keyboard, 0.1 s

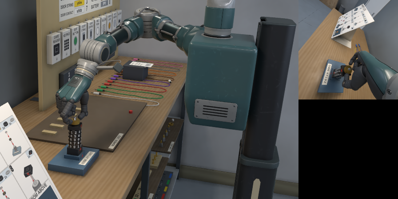R -190 473 1135, -2 100 -1, -50 -1 -87, 18, tips 16 24 107, 17 70 107, 6 44 72, -10 40 64, -21 40 58. Base. Camera 605, 2 32 95, 100 -6 0

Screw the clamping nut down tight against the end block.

> s1 q8 middle 0 0 1 ring 0 0 1
